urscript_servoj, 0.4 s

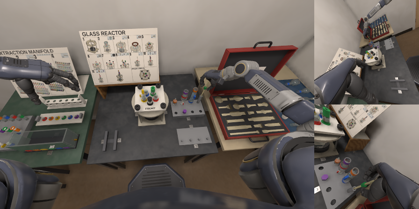R joints 67 72 -92 77 88 -50 -25, 554 -332 166, 0 0 -100, 86 50 0, 24, tips 15 28 124, 23 66 125, 7 67 125, -10 40 66, -21 40 59. L joints 80 79 -52 104 112 -100 -34, 369 295 404, 0 0 -100, -44 90 0, 96, tips 15 11 123, 24 -105 124, 6 -105 125, -10 -40 66, -22 -39 59. Torso joints 646. Base. Camera 103 -6 719, 53 -4 -84, -8 -100 0
servoj([1.1721, 1.2530, -1.6069, 1.3508, 1.5287, -0.8658, -0.4337]) # right
rq_move(191) # right
set_thumb([0.015, 0.028, 0.124]) # right
set_index([0.023, 0.066, 0.125]) # right
set_middle([0.007, 0.067, 0.125]) # right
set_ring([-0.010, 0.040, 0.066]) # right
set_little([-0.021, 0.040, 0.059]) # right
servoj([1.3890, 1.3761, -0.9103, 1.8133, 1.9610, -1.7400, -0.5888]) # left
rq_move(0) # left
set_thumb([0.015, 0.011, 0.123]) # left
set_index([0.024, -0.105, 0.124]) # left
set_middle([0.006, -0.105, 0.125]) # left
set_ring([-0.010, -0.040, 0.066]) # left
set_little([-0.022, -0.039, 0.059]) # left
set_torso([0.646])
set_base([0.000, 0.000, 0.0000])

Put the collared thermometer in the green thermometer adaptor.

servoj([1.1739, 1.2449, -1.6109, 1.3501, 1.5218, -0.8604, -0.4367]) # right
rq_move(217) # right
set_thumb([0.015, 0.032, 0.124]) # right
set_index([0.023, 0.059, 0.125]) # right
set_middle([0.007, 0.061, 0.125]) # right
set_little([-0.021, 0.040, 0.060]) # right
set_index([0.024, -0.105, 0.125]) # left
set_ring([-0.010, -0.040, 0.065]) # left
set_little([-0.021, -0.039, 0.059]) # left
set_base([0.000, 0.000, 0.0001])
